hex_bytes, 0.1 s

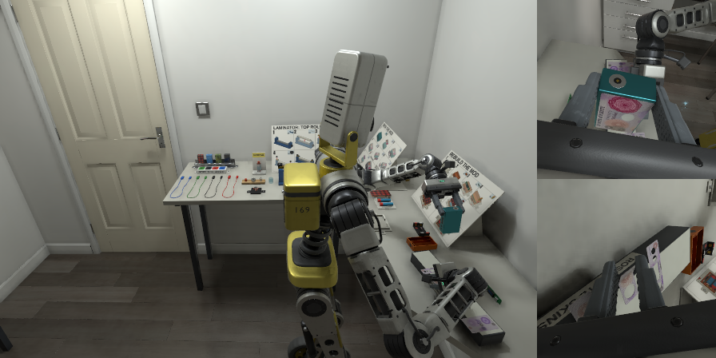R 520 811 790, -3 71 71, -10 -71 70, 20. L 583 592 886, 0 42 -91, -100 9 4, 53. Base. Camera 868, -2 45 89, 100 4 0

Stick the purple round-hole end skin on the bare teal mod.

7F28137F5800800800FC68008008008008008009B0800800800
